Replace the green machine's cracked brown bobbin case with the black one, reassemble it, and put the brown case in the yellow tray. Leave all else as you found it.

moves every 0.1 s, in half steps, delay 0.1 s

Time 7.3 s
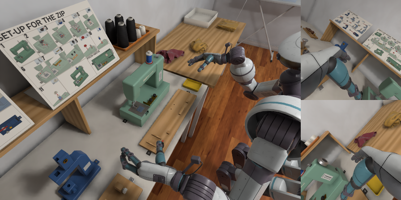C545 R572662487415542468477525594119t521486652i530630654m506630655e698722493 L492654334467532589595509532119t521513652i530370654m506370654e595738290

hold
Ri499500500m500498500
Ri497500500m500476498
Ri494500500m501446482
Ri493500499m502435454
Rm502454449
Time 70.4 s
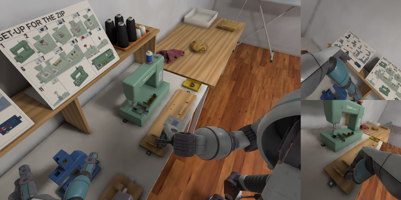C545 R514697368468594506516499599002t522541654i524574655m508555593e629691370 L448598293467532589595509531119t521513652i530370654m506370654e555678235

Rt500513496i502488496m500499496
Rt500515495i502486495
Rm500500496
R502504500m501500496
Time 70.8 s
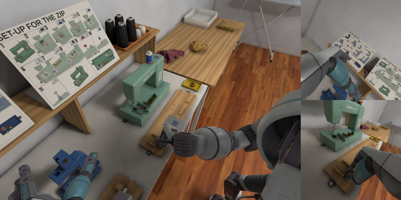C545 R514698368468594506516499599002t522541653i524574655m508554588e629691370 L448598293467532589595509531119t521513652i530370654m506370654e555678235

Rm501500496
Rm500500496
hold
R500502500m500500496
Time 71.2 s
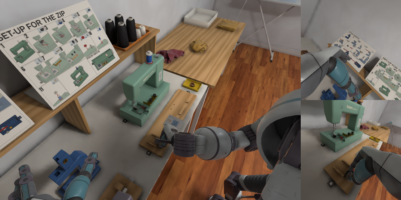C545 R514698368468594506516499599002t522541653i524574655m509554583e629691370 L448598293467532589595509531119t521513652i530370654m506370654e555678235

hold
Rm500501497
Rt501513496i502487496m500501498
Rt501515496i502486496m500501498
hold
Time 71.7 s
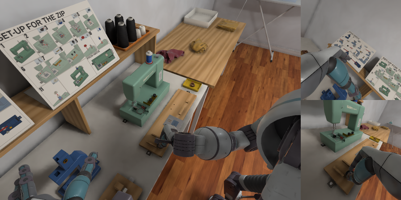C545 R514698368468595506516499599003t521541653i524574655m509555579e629691370 L448598293467532589595509531119t521513652i530370654m506370654e555678235

Ri502486495
R502502500
R502492500e500502490
R502482500e499502476
R500472500t501512496i502488496e497500466
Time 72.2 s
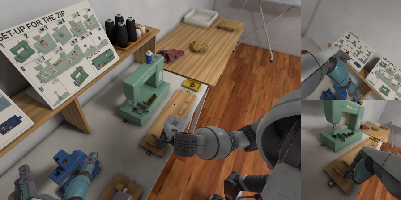C545 R515697368468595506516499599003t521541653i524574655m509556578e629691368 L448598293467532589595509531119t521513652i530370654m506370654e555678235

R500472500t501508498i501492498e495498466
R500480500t501507498i501494498e495498478
Rm500500501
hold
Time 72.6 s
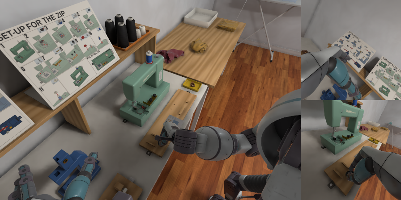C545 R515692368468595506516499599003t521541653i524574655m509556578e628691363 L448598293467532589595509531119t521513652i530370654m506370654e555678235

hold
hold
R495494520500502500500
R489486544
R480476575500502500500e477492543
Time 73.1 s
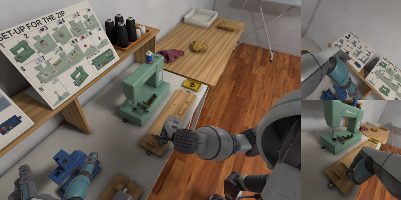C545 R514691371468595507517499599003t521541653i524574655m509556579e627691365 L448598292467532589595509531119t521513652i530370654m506370654e555678235

R477470595500504500500e472488561
R473466607500504500500i501493498e468484569
R473466607500504500500e468482571
R469468603500504500500e466478575
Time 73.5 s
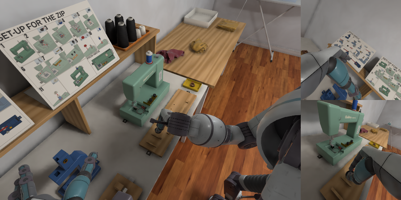C545 R509684392469595507519499598003t521541653i524574655m509556579e621688378 L448598293467532589595509531119t521513652i530370654m506370654e555678236

R465470597e465472583
R455480585500502502500e463464591
R446492572t501508498i501492498e461458593
R440500556t501509497i501491497e458456577
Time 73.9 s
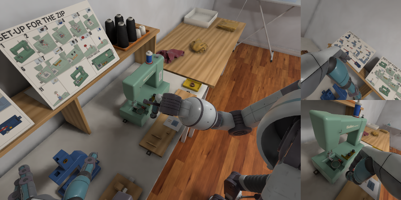C545 R501680408469595508521499598003t521541653i524574655m509556579e613681396 L448598293467532589595509532119t521513652i530370654m506370654e555678235

R437506544t502511497i502489497e458456563
R443506532t502512496i502488496m500500499e462460549
R455506525t502514496i502486496e471470531
R474504515e484486513
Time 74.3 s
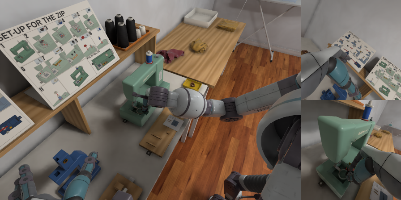C545 R489681417469595508521499598003t521541653i524574655m509556579e605673406 L448598293467532589594509532119t521513652i530370654m506370654e555678235

Ri502486495e494496502
Rt502512497i502488496
Rt501508498i501492498
Rt501507498i500494498
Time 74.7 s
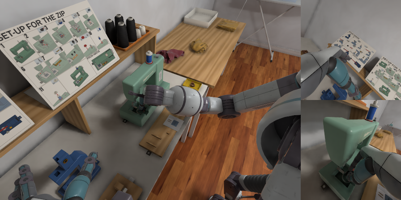C545 R487681419469595508521499598003t521541653i524573655m509555578e605672406 L448598293467532589595509531119t521513652i530370654m506370654e555678235

Rm500500501
R498502500i501494498
R496508502500502500500e496494506
R492514504500502498500e492490514
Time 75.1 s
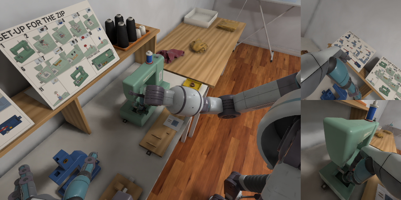C545 R487682419468595508521499598003t521541653i524574655m509555579e605672407 L448598293467532589595509531119t521513652i530370654m506370654e555678235

R490514506500502498500e493488518
R492514506e497490518
R496508502e498494512
hold
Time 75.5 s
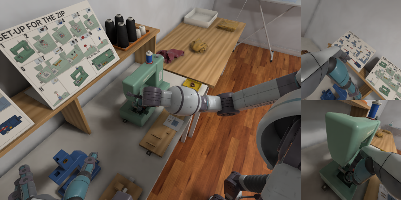C545 R485684420469595508522499598003t521541653i524574655m509555579e604670410 L448598293467532589595509531119t521513652i530370654m506370654e555678235

hold
hold
R500508500
R500516498
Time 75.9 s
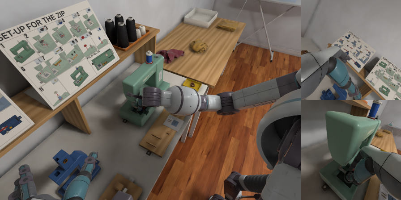C545 R485685420469595508522499598003t521541653i524574655m509555579e604670410 L448598293467532589595509531119t521513652i530370654m506370654e554678235

R500520496
R500516498
R502512500t501508498i501493498
Rt501509498i501492498
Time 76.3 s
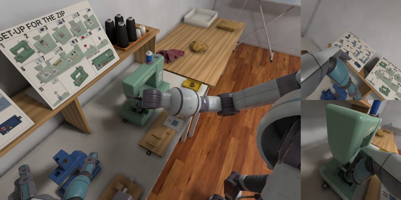C545 R485687419469595508522499598003t521541653i524574655m509555579e604671409 L448598293467532589595509531119t521513652i530370654m506370654e555678235

Rt501510497i501490497
Rt501512497i502489497
Rt501514496i502487496m500500499
R502502500500496500500i502486495
R500494502500492500500
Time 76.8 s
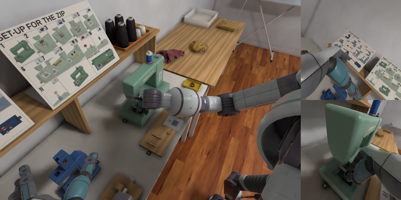C545 R485687419469595508522499598002t522541653i525574655m509556579e605671409 L448598293467532589595509531119t521513652i530370654m506370654e555679235

R500498502
R500506500t500513496i501488496
R502510498500498500500t501508498i501493498
Ri501494498
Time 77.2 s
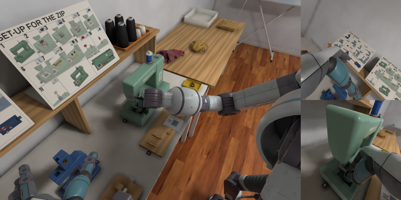C545 R485687419469595507519499598003t521541653i524573655m509555578e606671410 L448598293467532589595509531119t521513652i530370654m506370654e554678235

Rt501509497i501492497
Rt501511497i501491497
R500506500500502498500t500513496i501488496
R500500500500508498500t501514496i502487496
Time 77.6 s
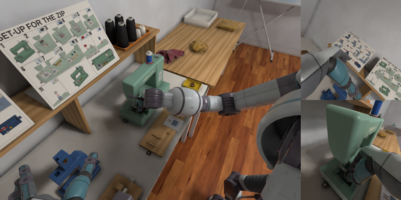C545 R485687419469595507518499598003t522541653i524574655m509555578e606671410 L448598293467532589595509531119t521513652i530370654m506370654e555678235

R500494498500516498500t501515496i502486496
R500500498500514500500
R500508500500508500500t501510497i501491497e494496496
R502512500t501506498i500494498
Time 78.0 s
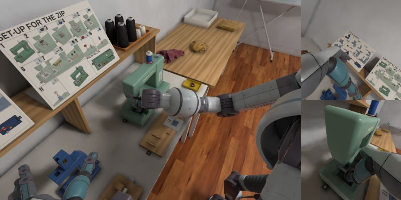C545 R485687419469595510526499597002t521541653i525574655m509555578e603671408 L448598293467532589595509531119t521513652i530370654m506370654e554678235

Rt501507498i500493498
Rt501509497i501492497
Rt501511497i501491497
R502506500t501513496i501488496
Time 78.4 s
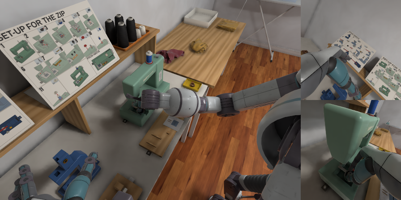C545 R485687419469595510526499596003t521541653i524574655m509555578e603670408 L448598293467532589595509531119t521513652i530370654m506370654e555678235

R502502502500494498500t501514496i501487496
R502498502500486500500t501515496i502486496
R502494502500482500500
R502494502500482500500i502486495
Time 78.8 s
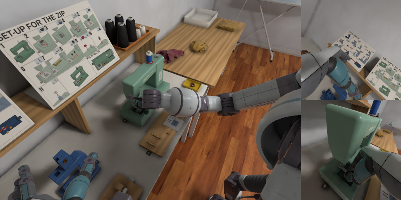C545 R485687419469595508519498598003t522541653i524573655m509555578e605671410 L448598293468532589595509531119t521513652i530370654m506370654e555678235

R500500502500488500500
R500510500t501510497i501491497
R500510500t501507498i501494498
Rt501508498
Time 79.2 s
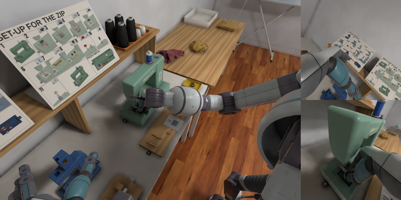C545 R485687419469595506514498599003t521541653i524573655m509555578e607671412 L448598293467532589595509531119t521513652i530370654m506370654e555678235

Rt501509497i501492497
Rt501511497i501491497
R500508500t502513496i502488496
R500504500500508498500t502514496i502487496
R500500498500518498500t502515496
R500498498500524500500e473494481
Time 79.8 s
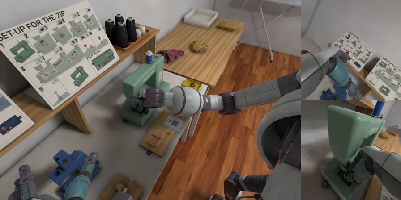C545 R485687419469595507519498598003t521541653i524573655m509555578e605671410 L448598293467532589595509532119t521513652i530370654m506370654e555678235

R500496496500524500500e474486495
R500502498500516500500t501510497i501490497e482484509
R500508500t501506498i501494498
R502512500e498496508
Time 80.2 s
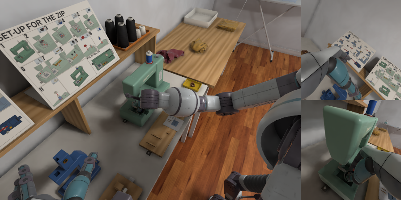C545 R485687419470595511530499595002t521542653i524574655m509555578e602669410 L448598293467532589595509531119t521513652i530370654m506370654e555678235

R500508500t501507498i501493498m500500501e500498506
R500508500t501509498i501492498
Rt501510497i501490497
Rt501512496i501488496
R500500502498492498500t502514496i502486495
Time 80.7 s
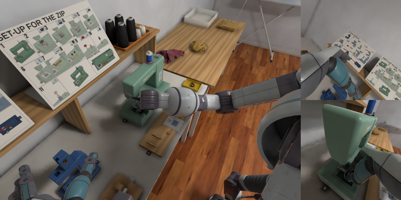C545 R485687419470595511530499595003t521541653i524574655m509555579e602668411 L448598293467532589595509531119t521513652i530370654m506370654e555678235

R500496504500484498500m500500499
R502500504500486500500
R502508502t501511497i501491497
Rt501507498i501494498
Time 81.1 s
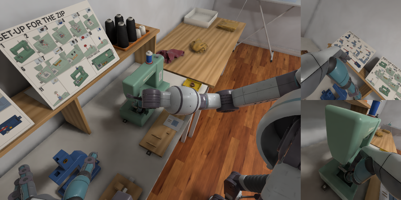C545 R486687420469595509523498597003t521541653i524573655m509555578e604668413 L448598293467532589595509531119t521513652i530370654m506370654e554678235

R500508500t501508498
Rt501510498i501492498
Rt501511497i501491497
Rt501513496i501489496
R500500498t502515496i502487496
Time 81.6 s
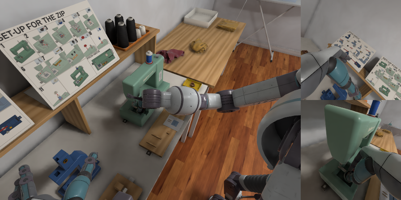C545 R486687420469595509523498597003t521541654i524573655m509555578e604668413 L448598293467532589595509531119t521513652i530370654m506370654e555678235

R498496496t502515495
R498500496
R500508498500498500500t501510497i501490497
R500510498t501506498i501494498
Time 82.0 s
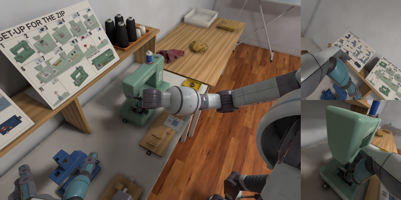C545 R485687419469595509523499597002t521542653i524574655m509555578e604669413 L448598293467532589595509531119t521513652i530370654m506370654e554678235

Rm500500501
R500506500t501507498i501492497
R500506500t501509498i501490497
Rt501511497i501488496
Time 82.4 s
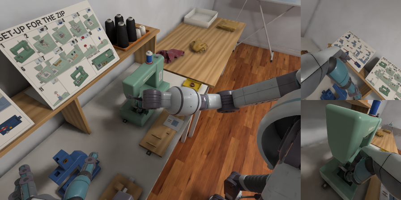C545 R485687419469595508522499598002t522542653i524575655m509555579e604669413 L448598293467532589595509531119t521513652i530370654m506370654e555678235

R502498500t501512497i502487496
R504494502t501514496i502485495
R502500502e500496506
R502508502t501510497i501490497m500501499e502498504
R500510500t501506498i500493498e502500502
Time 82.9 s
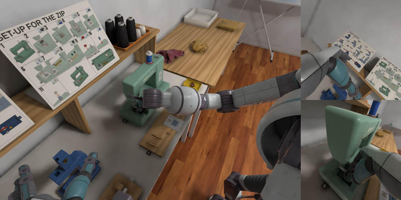C545 R486687419469595508522499598002t521542653i524574655m509555579e604668414 L448598293467532589595509531119t521513652i530370654m506370654e555678235

Rt501508498i500492498
Rt501509497i501491497
Rt501511497i501489497
R502508500t502513496i502487496
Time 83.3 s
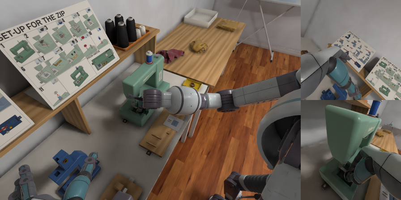C545 R486687419469595509522498598003t521541653i524574655m509556578e604668414 L448598293467532589595509531119t521513652i530370654m506370654e555678235

R500502500t502514496i502486495
R496496500
R496502502
R498508502t502512496i502488496
R500510500t501508498i501493498
Rt501508498
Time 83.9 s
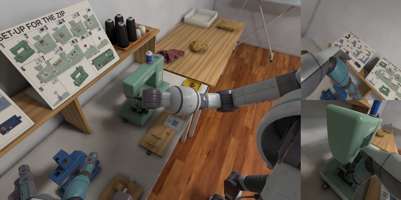C545 R485687420469595508522498598003t521541653i524573655m509556578e604668413 L448598293467532589595509531119t521513652i530370654m506370654e555678235

Rt501509498i501492498
Rt501511497i501491497
Rt502513496i502488496
R502498502t502514496i502487496
R502494504t502515496
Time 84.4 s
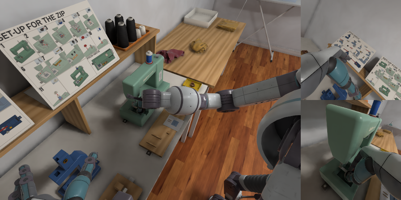C545 R485687420469595509522498598003t521541653i524574655m509556578e604668413 L448598293467532589595509531119t521513652i530370654m506370654e555678235

R502498504t501513496i501488496
R502508504t501508498i501493498
R502510502t501507498i500494498
Rt502509498i501494498
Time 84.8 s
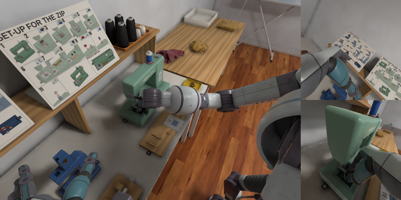C545 R485687420469595508522499598004t521540654i524572655m509556578e604668414 L448598293467532589595509531119t521513652i530370654m506370654e555678235

Rt501511497i501493498
Rt501513496i501491497
Rt502515496i502489497
R500500496t502516495i502488496
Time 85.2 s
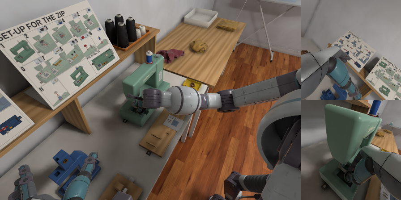C545 R485687420469595508522499598004t521540654i524572655m509556578e604668414 L448598293467532589595509531119t521513652i530370654m506370654e555678235

R500494492
R498500492
R498508496t501513496i501489496
R500510496t501508498i500493498
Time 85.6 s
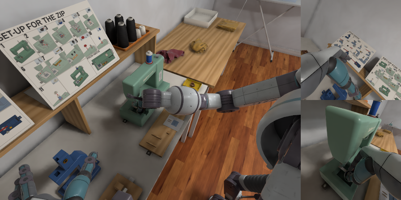C545 R485687419469595508522498598003t521542653i525574655m509556578e604669413 L448598293467532589595509531119t521513652i530370654m506370654e554678236

Rt501509498i501491497
Rt501510497i501489496
Rt502511497i502487496
R502506498t502513496i502485495
R504500502
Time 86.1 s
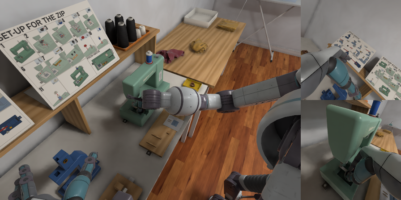C545 R485687419469595509522498598002t521542653i524575655m509556578e604669413 L448598293467532589595509531119t521513652i530370654m506370654e555678235

R504494506
R504500506e502498508
R504508504t501512497i502488496e504498506
Rt501508498i501492498
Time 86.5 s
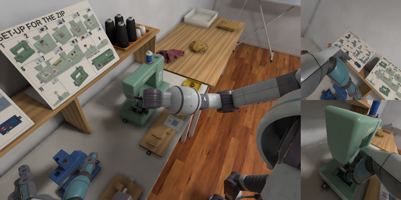C545 R486687420469595508522499598003t521541653i524574655m509556578e604668414 L448598293467532589595509531119t521513652i530370654m506370654e555678235

Rt501510497i501492497
Rt501512497i501491497
Rt501513496i501489496
Rt501515495i501487496
R498500502
